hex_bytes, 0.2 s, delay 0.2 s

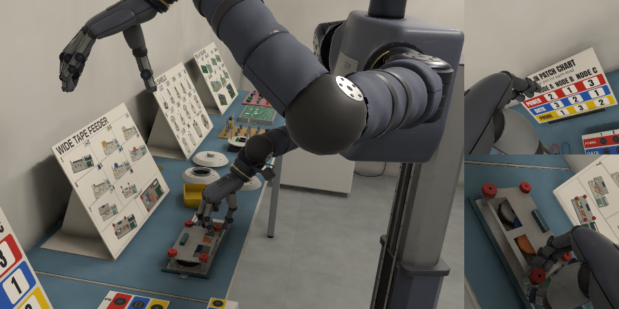R 11 649 1225, 0 100 -1, -93 0 -37, 26, tips 15 27 124, 23 67 125, 6 67 125, -10 41 66, -22 39 59. L -168 196 802, 0 100 0, 99 0 10, 96, tips 15 12 123, 21 -106 124, 4 -106 125, -13 -107 122, -28 -104 102. Base. Camera 699, 3 35 94, 100 -7 0

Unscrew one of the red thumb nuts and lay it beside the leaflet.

7F97FF7FF8157F4D2FBB1800800800800800800800800800800800800800800800800800800800800800000800800800800800800800800800800800800800800800800800800
